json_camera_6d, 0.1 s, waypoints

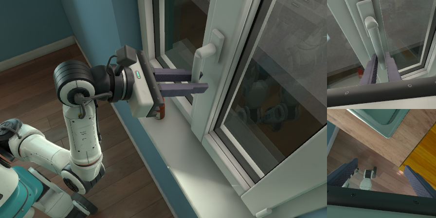R -355 674 459, 1 53 85, -56 70 -43, 128. L 77 -59 534, 87 -6 49, 31 84 -45, 21. Camera 973, -1 -53 -85
{"right": {"position": [-0.355, 0.674, 0.459], "rotation": [0.826, 0.476, -0.302, -0.564, 0.705, -0.431], "gripper": 0.128}, "left": {"position": [0.077, -0.059, 0.534], "rotation": [0.378, -0.544, -0.749, 0.312, 0.837, -0.450], "gripper": 0.021}}

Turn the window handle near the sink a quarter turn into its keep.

{"right": {"position": [-0.355, 0.674, 0.459], "rotation": [0.826, 0.477, -0.302, -0.564, 0.704, -0.431], "gripper": 0.128}, "left": {"position": [0.076, -0.058, 0.534], "rotation": [0.392, -0.517, -0.761, 0.317, 0.852, -0.415], "gripper": 0.049}}
